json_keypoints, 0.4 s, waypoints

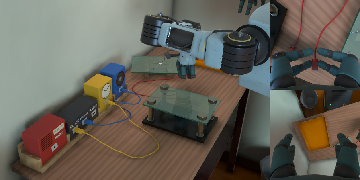R 363 -393 1078, 0 0 -100, 0 100 0, 112, tips 19 -66 131, 19 66 131, -19 66 131, -19 -66 131. L 423 -28 842, 1 2 -100, 77 -64 0, 7, tips 19 13 106, 19 -10 106, -19 -14 108, -19 14 108. Base. Camera -352 1058 1599, 60 -61 -52, -71 -70 1
{"right": {"points": [362.9, -393.3, 1197.6, 362.7, -459.1, 1077.6, 362.8, -327.4, 1077.7], "thumb": [18.6, -65.9, 131.1], "index": [18.6, 65.7, 131.2], "middle": [-18.6, 65.7, 131.2], "ring": [-18.6, -65.7, 131.2]}, "left": {"points": [422.2, -30.0, 962.2, 433.5, -36.8, 842.1, 412.8, -19.6, 842.2], "thumb": [18.6, 12.6, 106.4], "index": [18.6, -10.5, 105.5], "middle": [-18.6, -14.1, 108.1], "ring": [-18.6, 14.3, 108.0]}, "base": [0.0, 0.0, 0.000]}

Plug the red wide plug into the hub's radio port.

{"right": {"points": [362.7, -392.9, 1197.7, 362.6, -458.8, 1077.8, 362.8, -327.1, 1077.7]}, "left": {"points": [455.1, -20.4, 965.6, 467.7, -17.9, 845.5, 440.8, -18.2, 845.7], "thumb": [18.6, 12.8, 106.9], "index": [18.6, -10.0, 105.9], "middle": [-18.6, -8.1, 105.0], "ring": [-18.6, 8.3, 105.0]}, "base": [-0.1, -0.1, 0.000]}
